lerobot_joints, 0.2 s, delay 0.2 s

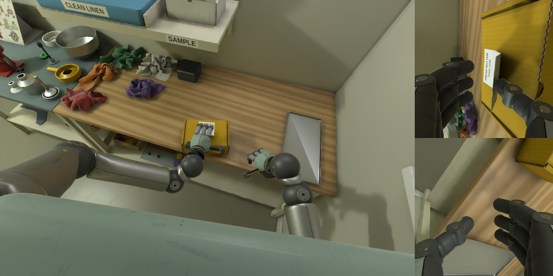R joints -16 4 -10 119 -15 -78 -10, 446 -145 136, 40 11 -91, 73 56 39, 25, tips 0 -22 145, 23 21 146, 0 21 146, -23 21 147. L joints 40 30 -106 95 57 -54 52, 561 83 139, 88 -6 -47, -47 2 -88, 26, tips 0 23 144, 23 -21 147, 0 -21 147, -23 -21 147. Torso joints 927. Base. Head 8 59. Camera 120 10 838, 51 8 -86, 15 -99 0
{"right_j1.pos": -15.8, "right_j2.pos": 4.0, "right_j3.pos": -9.5, "right_j4.pos": 119.0, "right_j5.pos": -14.6, "right_j6.pos": -77.8, "right_j7.pos": -9.8, "right_grip.pos": 20, "right_thumb_x.pos": 0.0, "right_thumb_y.pos": -22.2, "right_thumb_z.pos": 144.9, "right_index_x.pos": 23.0, "right_index_y.pos": 20.6, "right_index_z.pos": 146.4, "right_middle_x.pos": 0.0, "right_middle_y.pos": 21.0, "right_middle_z.pos": 146.4, "right_ring_x.pos": -23.0, "right_ring_y.pos": 20.6, "right_ring_z.pos": 146.6, "left_j1.pos": 40.0, "left_j2.pos": 29.6, "left_j3.pos": -106.0, "left_j4.pos": 94.7, "left_j5.pos": 57.2, "left_j6.pos": -53.6, "left_j7.pos": 51.6, "left_grip.pos": 21, "left_thumb_x.pos": 0.0, "left_thumb_y.pos": 22.7, "left_thumb_z.pos": 144.5, "left_index_x.pos": 23.0, "left_index_y.pos": -21.2, "left_index_z.pos": 146.7, "left_middle_x.pos": 0.0, "left_middle_y.pos": -21.2, "left_middle_z.pos": 146.9, "left_ring_x.pos": -23.0, "left_ring_y.pos": -20.8, "left_ring_z.pos": 146.6, "t1.pos": 927.0, "forward.pos": 0.0, "left.pos": 0.0, "turn_left.pos": 0.0, "pan.pos": 8.4, "tilt.pos": 58.9}

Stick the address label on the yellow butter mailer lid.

{"right_j1.pos": -15.8, "right_j2.pos": 4.0, "right_j3.pos": -9.5, "right_j4.pos": 119.1, "right_j5.pos": -14.7, "right_j6.pos": -77.8, "right_j7.pos": -9.8, "right_grip.pos": 20, "right_thumb_x.pos": 0.0, "right_thumb_y.pos": -22.6, "right_thumb_z.pos": 145.1, "right_index_x.pos": 23.0, "right_index_y.pos": 20.8, "right_index_z.pos": 146.5, "right_middle_x.pos": 0.0, "right_middle_y.pos": 21.1, "right_middle_z.pos": 146.5, "right_ring_x.pos": -23.0, "right_ring_y.pos": 20.5, "right_ring_z.pos": 146.6, "left_j1.pos": 31.6, "left_j2.pos": 32.2, "left_j3.pos": -76.2, "left_j4.pos": 101.0, "left_j5.pos": 10.8, "left_j6.pos": -66.1, "left_j7.pos": 68.6, "left_grip.pos": 22, "left_thumb_x.pos": 0.0, "left_thumb_y.pos": 23.8, "left_thumb_z.pos": 144.5, "left_index_x.pos": 23.0, "left_index_y.pos": -21.1, "left_index_z.pos": 146.3, "left_middle_x.pos": 0.0, "left_middle_y.pos": -21.2, "left_middle_z.pos": 147.0, "left_ring_x.pos": -23.0, "left_ring_y.pos": -20.9, "left_ring_z.pos": 146.5, "t1.pos": 926.8, "forward.pos": -0.1, "left.pos": 0.0, "turn_left.pos": 0.0, "pan.pos": 8.4, "tilt.pos": 58.9}
